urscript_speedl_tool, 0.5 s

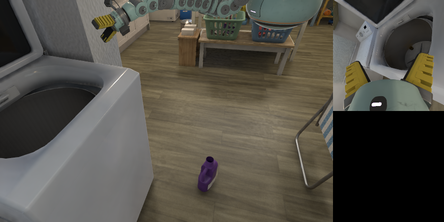R -268 231 769, -81 38 -44, -12 64 76, 87. Camera 1362, -3 63 78, 100 4 0

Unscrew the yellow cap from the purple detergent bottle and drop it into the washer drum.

speedl(in_tool([-0.027, 0.025, -0.020, -0.18, -0.33, -0.83]), a=5)
rq_move(2)
